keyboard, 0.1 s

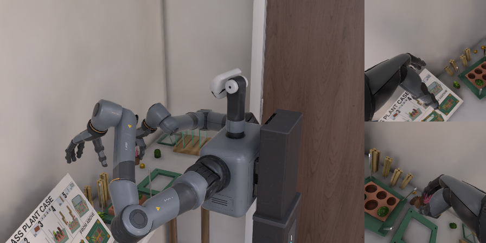R -212 826 1596, 0 100 1, -92 -1 40, 26, tips 17 26 124, 26 69 124, 6 68 125, -14 43 57. L -327 683 1298, 0 100 0, 88 0 -47, 96, tips 17 13 122, 29 -106 123, 6 -107 125, -18 -107 121. Camera 1015, -1 39 92, 100 3 0

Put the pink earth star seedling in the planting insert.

R> a2 f9 s23 q3 x15
